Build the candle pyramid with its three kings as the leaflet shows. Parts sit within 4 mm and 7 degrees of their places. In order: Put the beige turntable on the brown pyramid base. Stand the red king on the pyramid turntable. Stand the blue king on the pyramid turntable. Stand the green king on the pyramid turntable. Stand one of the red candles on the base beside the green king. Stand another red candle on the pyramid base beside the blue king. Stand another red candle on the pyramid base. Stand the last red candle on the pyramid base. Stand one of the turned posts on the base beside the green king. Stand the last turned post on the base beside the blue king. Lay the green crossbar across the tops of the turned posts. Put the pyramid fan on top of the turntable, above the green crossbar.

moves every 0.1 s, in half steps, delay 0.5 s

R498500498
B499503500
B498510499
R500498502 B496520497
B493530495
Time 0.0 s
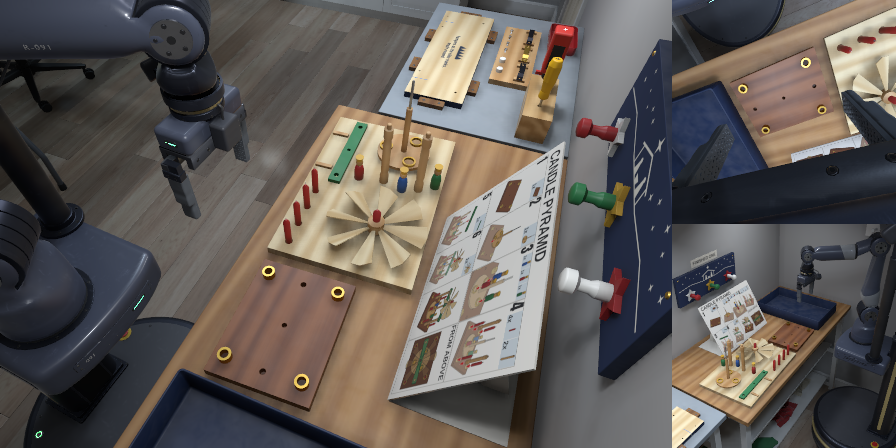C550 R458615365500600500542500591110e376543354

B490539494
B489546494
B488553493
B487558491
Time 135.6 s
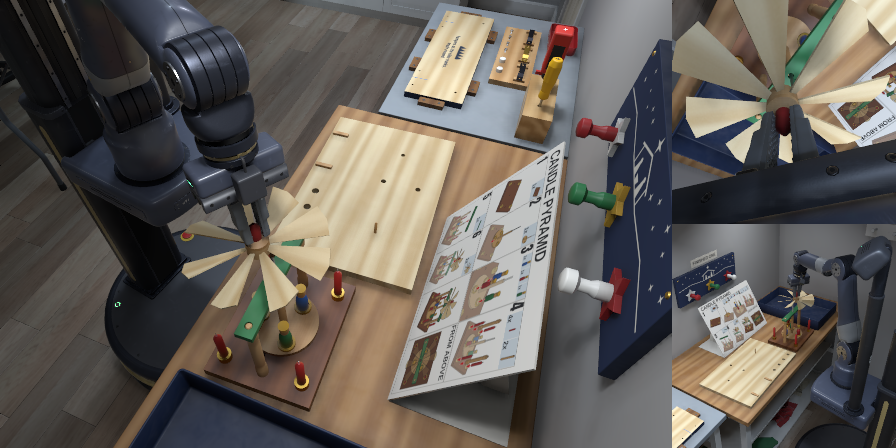C550 R471622349510598485583501556015e414548422

R510506502500498500500
R508506501
R508506501
R506506501
R504508501
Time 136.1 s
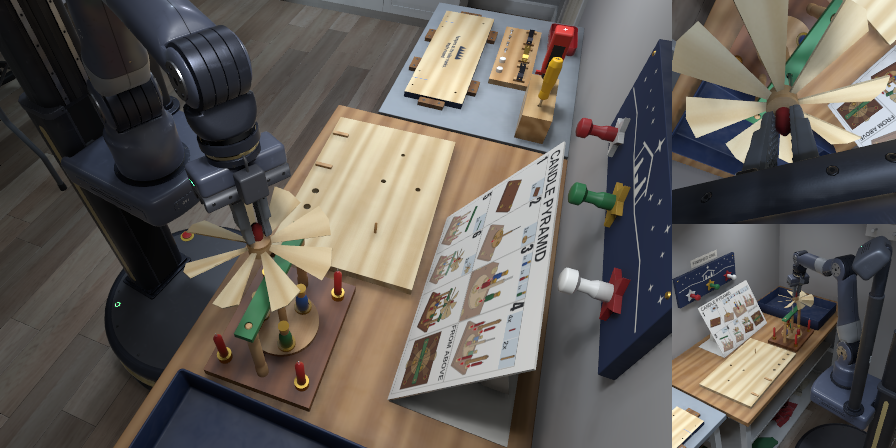C550 R472622349510598485583501556015e415548422

R502510500
R502510500
R500510500
R498510502
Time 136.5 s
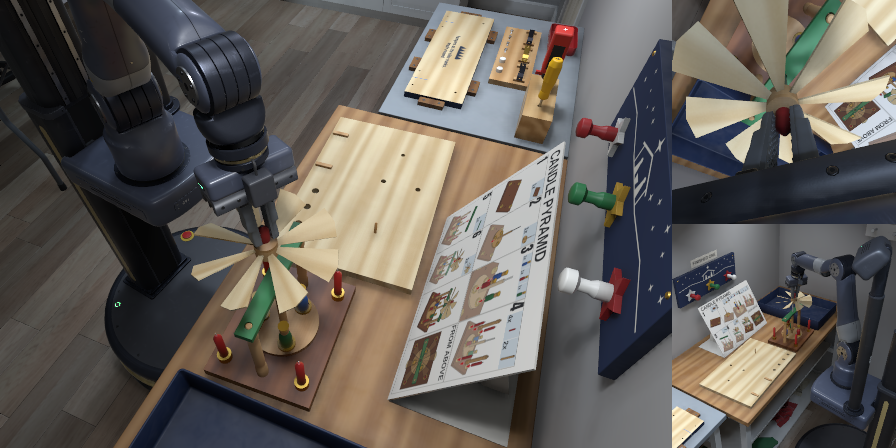C550 R475624349510598485582501557015e416549421

R498510502
R498510500
R498510500
R498510502
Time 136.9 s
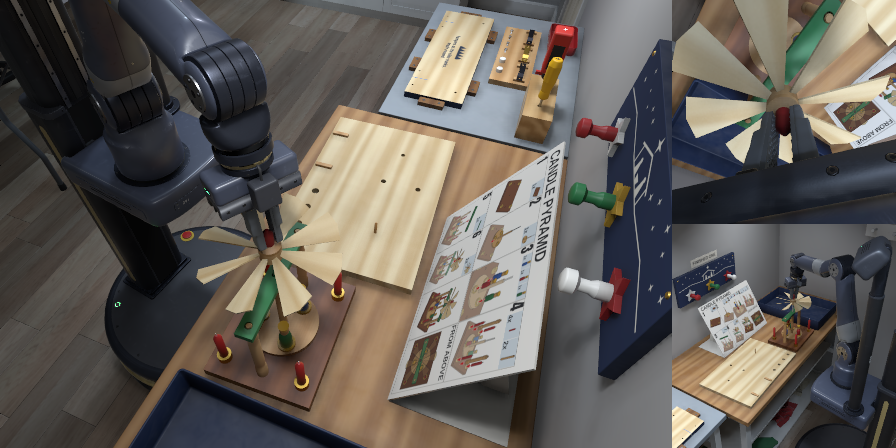C550 R475626349510598485582501557015e417549420

R500510502
R500510500
R498510500
R498508500
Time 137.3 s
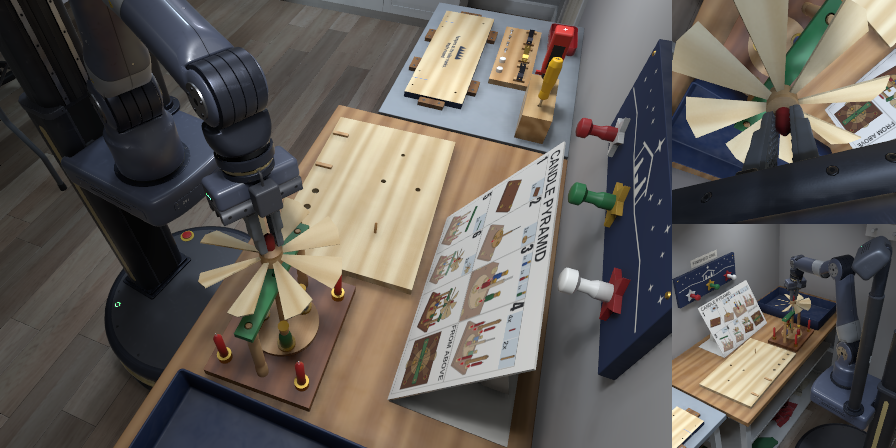C550 R475629349510598485582501557015e417549420

R498504502
hold
hold
R500500500
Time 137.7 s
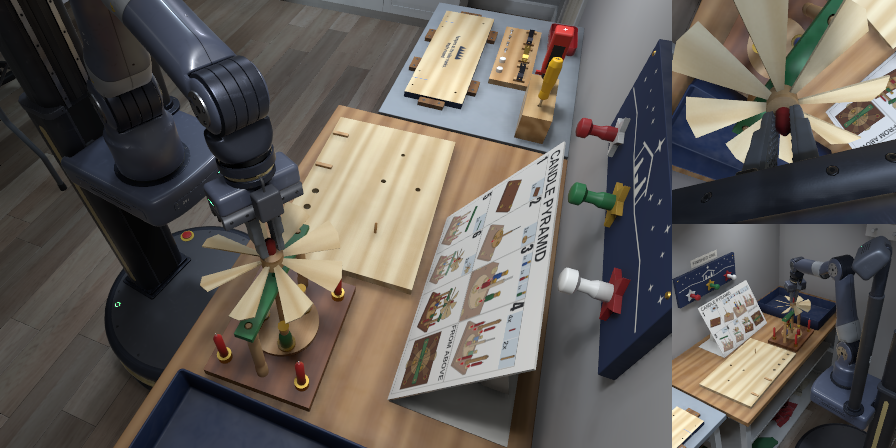C550 R475631349510598485582501557015e418550419

hold
hold
R498500500500500500512
hold
